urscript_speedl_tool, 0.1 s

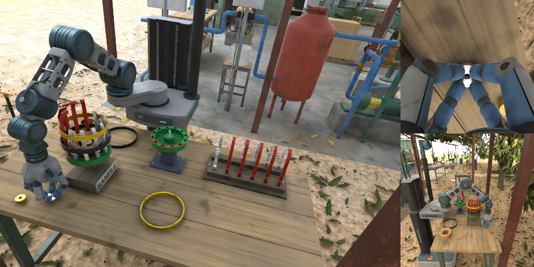R -442 691 580, 0 100 0, -99 0 -13, 16, tips 0 -18 156, 17 0 156, 0 17 156, -17 0 156. Base. Camera 714, 6 56 83, 99 -10 0

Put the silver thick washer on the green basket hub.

speedl(in_tool([-0.005, 0.000, -0.093, 0.00, 0.00, 0.00]), a=5)
rq_move(253)
set_thumb([0.000, 0.000, 0.000])
set_index([0.000, 0.000, 0.000])
set_middle([0.000, 0.000, 0.000])
set_ring([0.000, 0.000, 0.000])
set_base([0.000, 0.000, 0.00])
